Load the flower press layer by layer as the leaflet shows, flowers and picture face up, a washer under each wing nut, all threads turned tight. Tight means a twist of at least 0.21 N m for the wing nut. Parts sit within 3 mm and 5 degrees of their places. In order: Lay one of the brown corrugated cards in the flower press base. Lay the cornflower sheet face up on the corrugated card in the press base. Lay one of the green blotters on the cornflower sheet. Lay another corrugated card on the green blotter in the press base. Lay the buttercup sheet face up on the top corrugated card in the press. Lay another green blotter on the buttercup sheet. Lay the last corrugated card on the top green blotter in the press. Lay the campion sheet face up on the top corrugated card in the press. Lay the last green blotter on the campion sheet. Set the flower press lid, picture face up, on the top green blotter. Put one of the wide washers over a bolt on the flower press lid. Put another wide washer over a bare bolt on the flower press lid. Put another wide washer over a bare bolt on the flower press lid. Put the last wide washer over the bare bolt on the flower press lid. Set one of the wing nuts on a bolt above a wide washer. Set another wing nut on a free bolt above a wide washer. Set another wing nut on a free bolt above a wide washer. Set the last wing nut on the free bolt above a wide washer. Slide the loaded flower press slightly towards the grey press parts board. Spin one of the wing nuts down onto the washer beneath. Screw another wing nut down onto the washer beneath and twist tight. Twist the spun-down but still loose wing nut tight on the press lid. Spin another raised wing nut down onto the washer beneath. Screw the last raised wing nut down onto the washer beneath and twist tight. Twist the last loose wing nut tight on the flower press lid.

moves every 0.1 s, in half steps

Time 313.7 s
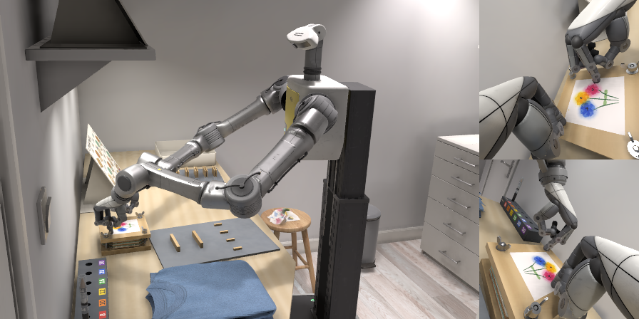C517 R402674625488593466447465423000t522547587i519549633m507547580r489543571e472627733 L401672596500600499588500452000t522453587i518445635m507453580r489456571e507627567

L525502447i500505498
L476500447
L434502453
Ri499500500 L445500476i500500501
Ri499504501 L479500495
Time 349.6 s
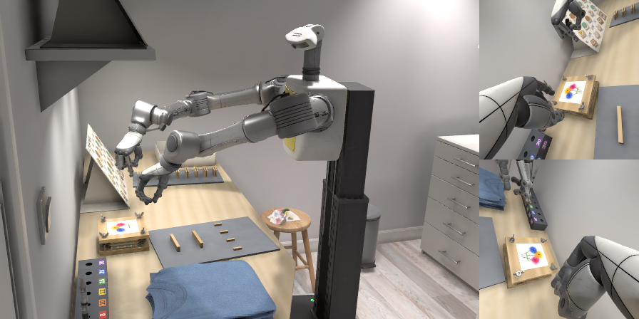C517 R405640650500600500452500412000t522548587i519550634m507547580r489543571e459595750 L440640585500600500588500452023t522433628i521371626m504417633r487443614e536559535

Lt508463474i508475481m501423482r494401492
Lt503486487
Lt501498498i500502502m500494495
Lt499507503i493525520m499523514r500505504
Lt497521499i489559531m499574516r503554523
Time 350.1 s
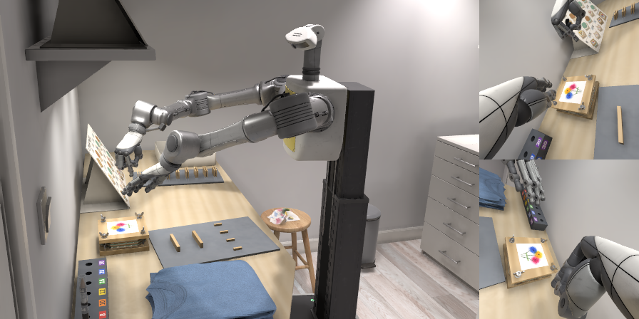C517 R405640650500600500452500412000t522548587i519550634m507547580r489543571e459595750 L440640585500600500588500452023t529400605i523363622m504358627r481352613e536559535

Lt494540490i492584522m501603480r507598501
Lt494546485i498569507m503578450r508593458
Lt497531483i502543497m502532457r504550448
Lt499510488
Lt500503497i500506498m500501493
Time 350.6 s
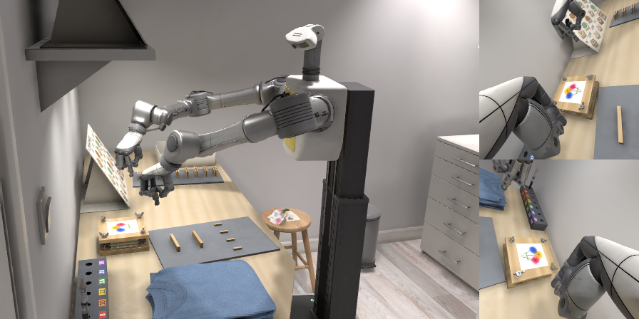C517 R405640650500600500452500412000t522548587i519550634m507547580r489543571e459595750 L440640585500600500588500452000t523449589i519445635m507452585r489457577e536559535

Lt500503498i500504499m500501495r500500494
R502498505 L501498504t500503498r500499495
R502498511 L499498510 B500501502
R500498519500502500500 L496498518500502500500 B500503504
R500498525 L494498523r500500499 B500505506
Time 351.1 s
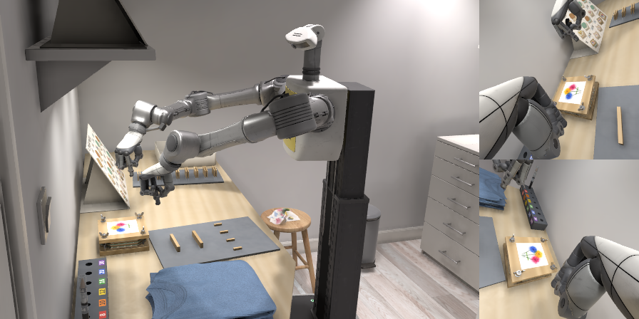C517 R405640650500600500452500412000t522548587i519550634m507547580r489543571e459595750 L440640585500600500588500452000t522452587i519449634m507453581r489456572e536559534

R497498533500504500500 L490498528500504500500 B500506508
R496498541500504500500e504496531 L487498536500504500500 B500507511
R495498549500504500500e504494536 L484498545500504500500 B500508513
R494498557500506500500 L483498549500506500500 B500509514
R495498562500506500500 L479498554500508500500 B500510515
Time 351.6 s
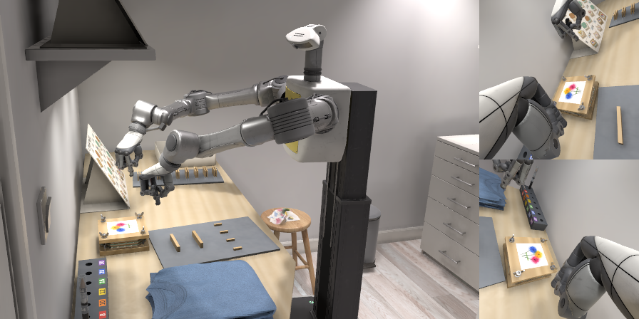C517 R406640650500600500452500412000t522548587i519550634m507547580r489543571e458594751 L440640585501600500588499452000t522452587i519449634m507453581r489456571e535561530

R493498568500508500500 L477498560500506500500 B500511517
R492498571500508500500 L475498563499506502500 B500512519
R492498576500508500500 L474498567499508502500 B500513520
R493498580500508500500 L473498571500508500500e439510527 B500514521
R491500586501508498500 L471496575500510500500e433506534 B500515522
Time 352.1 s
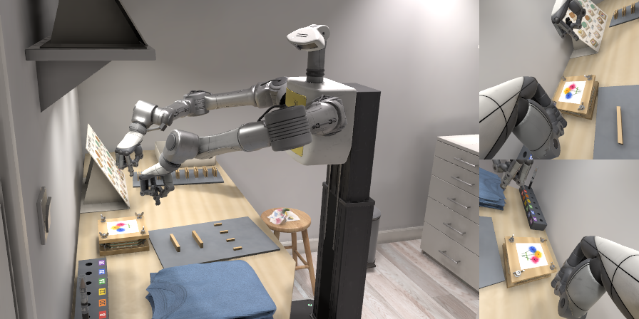C517 R406640650500600500452499412000t522548587i519550634m507547580r489543571e457595752 L440641585501600500588499452000t522452587i519449634m507453581r489456571e533565526

R490498588501508498500 L471496577500510500500e438510531 B500515523
R490498588500510500500 L470498578499508502500e437516533 B500515523
R491498590500510500500 L469498580499508502500e433514538 B500516523
R491498590500510500500 L469498580502510501500 B500516523
R489498590500510500500 L469498580502510501500 B500516524
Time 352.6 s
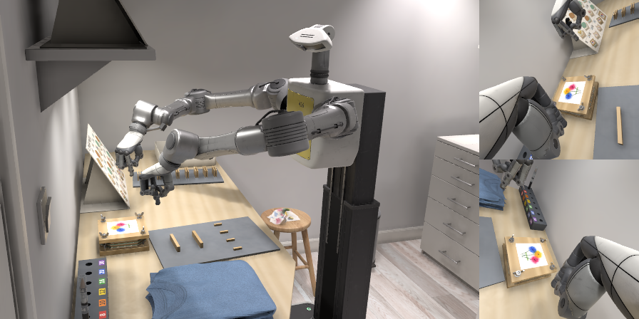C517 R406640650499600499452499412000t522548587i519550634m507547580r489543571e458593752 L440640586501600500588499452000t522452587i519449634m507453581r489456571e531567521

R489498590501508498500 L470498578499510502500 B500515524
R492500588501508498500e526482558 L471498577499510502500 B500515523
R491498586500510500500 L471498575500508500500 B500515523
R492498582502508501500 L472498573500508500500 B500514522
R492496576502508501500 L474498567501508503500e446504545 B500513521
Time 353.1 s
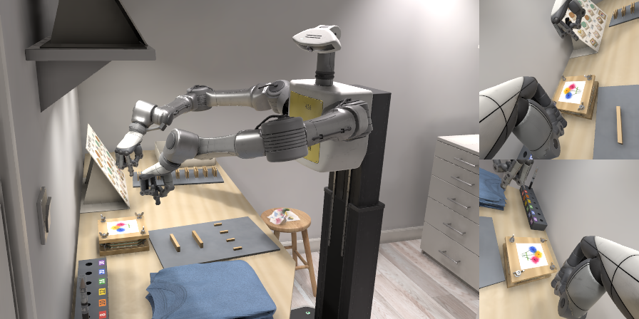C517 R405640650499600500452499412000t522548587i519550634m507547580r489543571e461588750 L440640586501600500588499452000t522452587i519449634m507453581r489456571e530570520

R493498574501508498500 L475498565501508503500e452504540 B500513519
R492498569500508500500 L477498560500508500500 B500513518
R492498563500506500500 L479498554500506500500 B500511517
R494500557500506500500 L483500549499506502500 B500510516
R495498551500506500500 L482498545499506502500 B500509514
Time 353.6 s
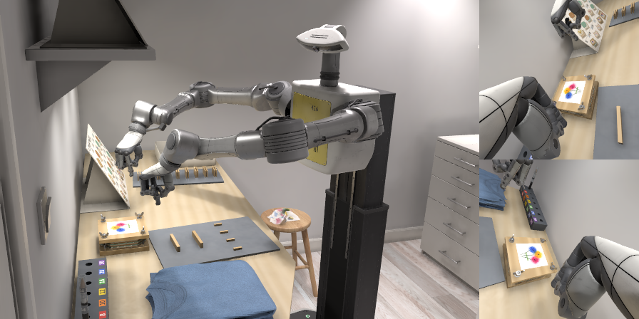C517 R405640650500600499452499412000t522548587i519550634m507547580r489543571e464584748 L440641585501600500588499452000t522452587i519449634m507453581r489456571e531571519

R497498544 L486498540 B500508512
R498496535502504501500 L489498532502502501500 B500507510
R499496527502504501500 L491498525502504501500 B500505508
R502498520 L494496517 B500504506
R500498513500502500500 L498496512 B500503504
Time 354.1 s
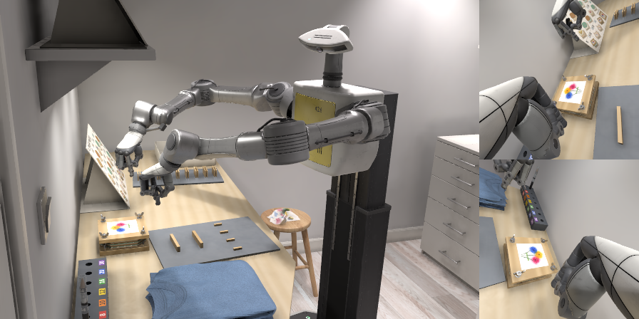C517 R406640650500600500453500412000t522548587i519550634m507547580r489543571e466581746 L440640585501600500588499452000t522452587i519449634m507453581r489456571e531572519

R502498507 L502498507
hold
hold
R503498499
hold
hold
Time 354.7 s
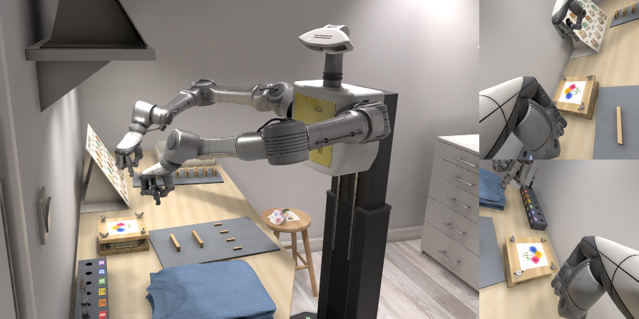C517 R406640650500600500452500412000t522548587i519550634m507547580r489543571e466581746 L440640585501600500588500452000t522452587i519449634m507453581r489456571e532572519

hold
hold
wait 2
R503496499e496508494 Le497504503
L503496499
Re497514497 Le499508502
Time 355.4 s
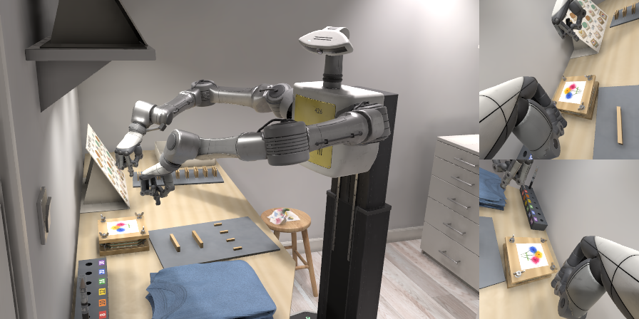C517 R405640650500600500452500412000t522548587i519550634m507547580r489543571e466582746 L440640585501600500588500452000t522452587i519449634m507453581r489456571e532573519

Re497520497 Le499512502
Re497524497 Le499514502
Re497520497 Le499512504
Re498522495 Le499514504
R504496499e498526495 L504498499e499516504
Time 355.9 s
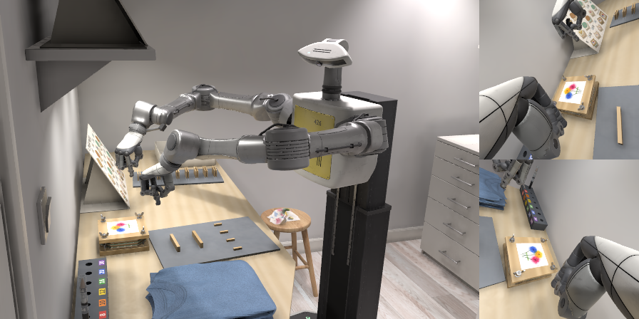C517 R406641650500600500452500412000t522548587i519550634m507547580r489543571e466586746 L440641585501600500588500452000t522452587i519449634m507453581r489456571e532576519

Re496526494 Le499516504
Re496526494 Le499516504
Re496524494 Le499516504
Re496522494 Le498514506
Re496524494 Le500516506
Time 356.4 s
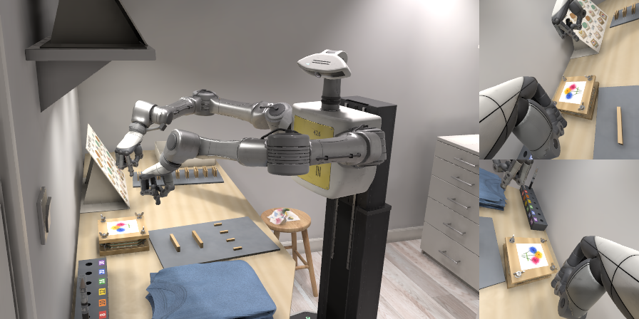C517 R406640650500600500452500412000t522548587i519550634m507547580r489543571e466592746 L440640585501600500588500452000t522452587i519449634m507453581r489456571e533579519

R502498501e496528492 Le500520506
Re496530492 Le500520506
Re494532492 Le500522506
Re494526492 L503498499e498518506
R503498499e494520492 Le498516506
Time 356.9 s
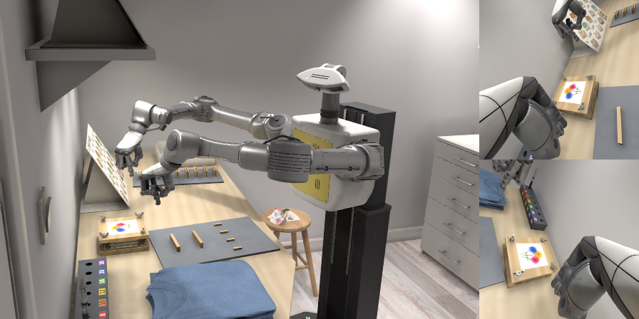C517 R405640650500600500452500412000t522548587i519550634m507547580r489543571e466599745 L440640585501600500588500452000t522452587i519449634m507453581r489456571e534584520

Re494516492
R504500499 L504500499
Re496510494 Le497508503
hold
hold
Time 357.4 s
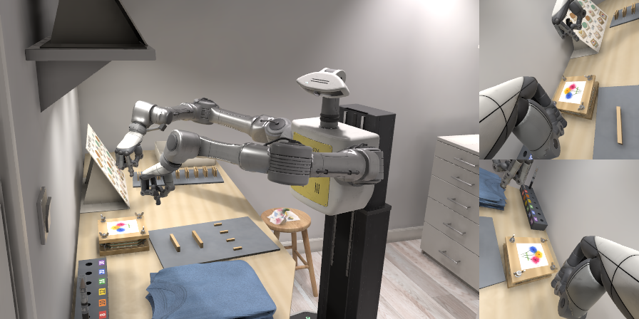C517 R406640650500600500452500412000t522548587i519550634m507547580r489543571e466601745 L441640585501600500588500452000t522452587i519449634m507453581r489456571e534586520

hold
hold
R512530477 L468520518506498508500
R521562452 L432538535512496515500
R522576444500502500500 L417548543516496516500
R524574445 L417548543517494519500
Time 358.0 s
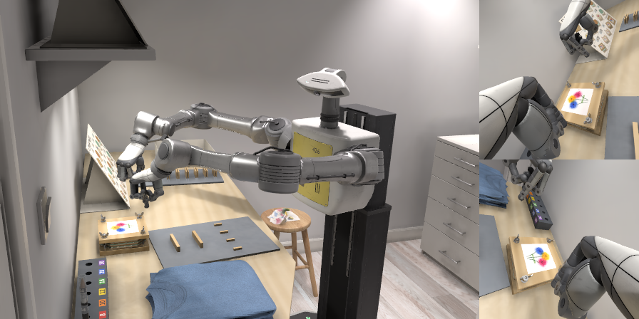C517 R409651642500600500452500413000t522548587i519550634m507547580r489543571e463607741 L428647592493599507589509455000t522452587i519449634m507453581r489456571e527595526

R527568448 L421546542516494521500
R526560452 L428546542516494521500e459570549
R517540470e490528480 L442560532514494520500e471582539
R506516489 L461572520512496519500
R503500497 L483576511510498514500
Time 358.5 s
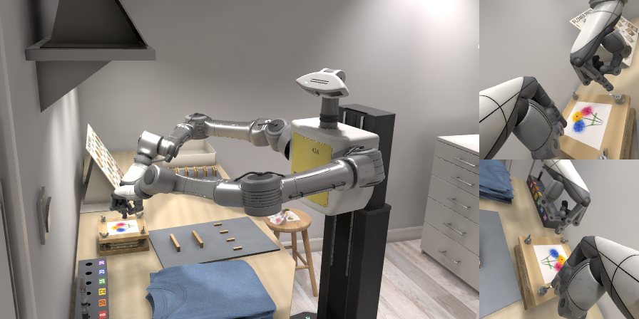C517 R413665632500600500451500413000t522548587i519550634m507547580r489543571e460615736 L409662602477595520588529461000t522452587i519449634m507453581r489456571e519615535

L497572503506498508500
L503556499
L504540499
L504530501
L504534501
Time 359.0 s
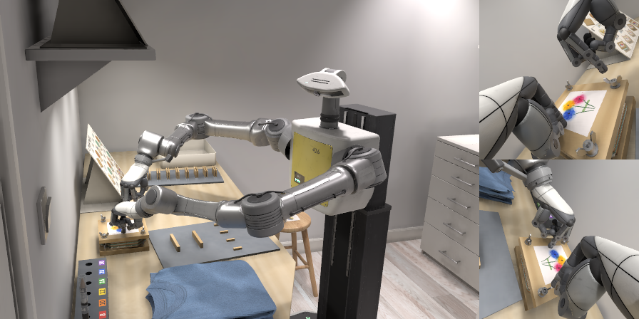C517 R413664632500600500451500413000t522548587i519550634m507547580r489543571e460615736 L409674602473594522586534463000t522452587i519448634m507453581r489456571e520627537

L502538501
L500540500
hold
hold
Li499500500
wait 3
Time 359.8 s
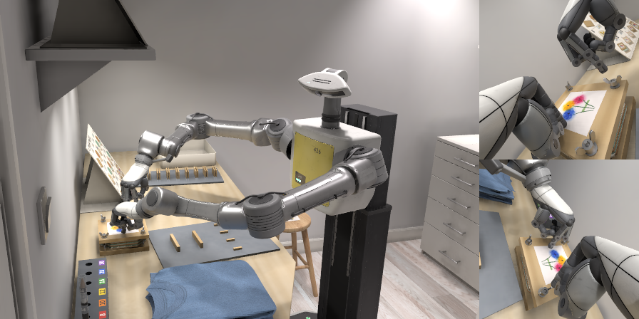C517 R413664632500600500451500413000t522548587i519550634m507547580r489543571e460616736 L409674602472593523586535463000t522452587i519449634m507453581r489456571e520628537

R496500499 Li500499500
R495502496
Li499497501
Li499499500
hold
Li499498501
R499502497 Li499498501
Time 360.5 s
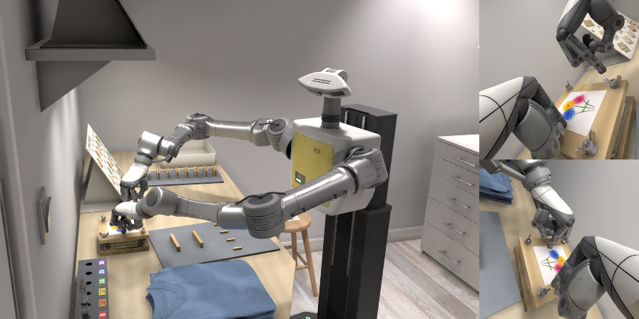C517 R413665632500600500451500413000t522548587i519550634m507547580r489543571e459616735 L408674602472593523586535463000t522453587i519450634m507453581r489456571e520628537

R498504489
R498508480501502498500 Li499497501
R498520487
R498530495
R498528499
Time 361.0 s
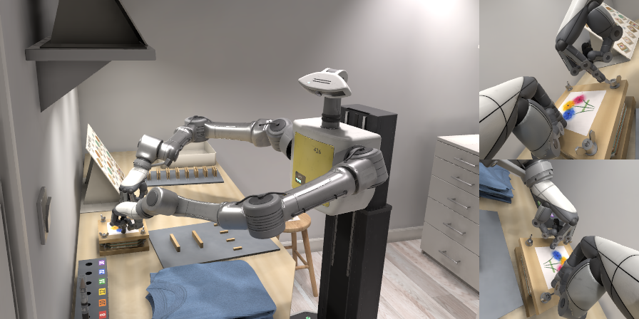C517 R413668629500600500451500413000t522548587i519550634m507547580r489543571e458619733 L409674602472593523586535463000t522453587i519448634m507453581r489456571e520628537

R497522501
R493512508
R488504517
R486500527
R491502533
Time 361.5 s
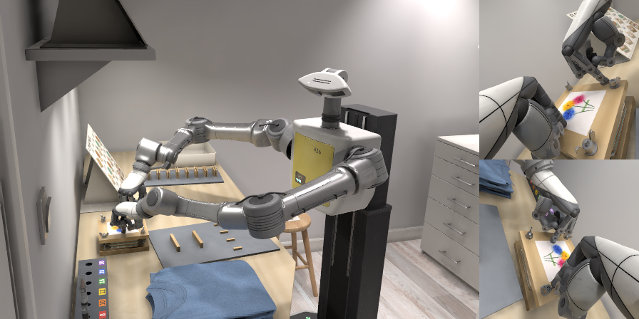C517 R411671632500600500451500413000t522548587i519551634m507547580r489543571e459620735 L409674602472593523586535463000t522453587i519448635m507453581r489456571e520629537

R505502534i500501500
R521502531i500501500
R537502532
R550502522
R550502473i500501500
